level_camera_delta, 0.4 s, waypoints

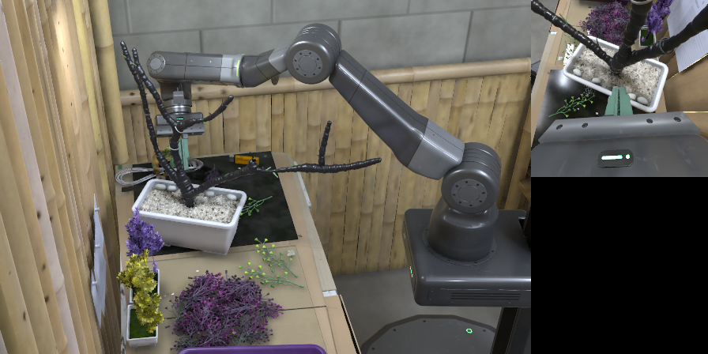R -194 1009 1419, 10 74 -66, -97 -9 -24, 2. Base. Camera 1906, 0 59 81, 100 0 0

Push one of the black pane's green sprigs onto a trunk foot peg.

R501526478501495501498 B500501500
